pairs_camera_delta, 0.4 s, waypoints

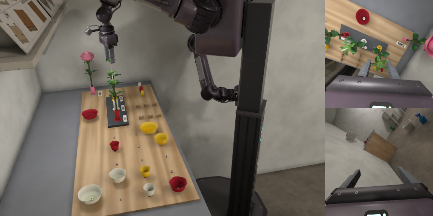R 516 -63 1633, 98 4 22, 0 98 -18, 110. L -247 -231 1409, 4 89 46, -49 -39 78, 45. Base. Camera 1552, -4 -89 -46

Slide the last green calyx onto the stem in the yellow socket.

R: position x=+0 y=+0 z=+0 rotation rx=+0.1 ry=+0.0 rz=+0.0 | L: position x=+0 y=+10 z=+4 grip=-8 | base forward=+0 left=+0 turn_left=+0.0
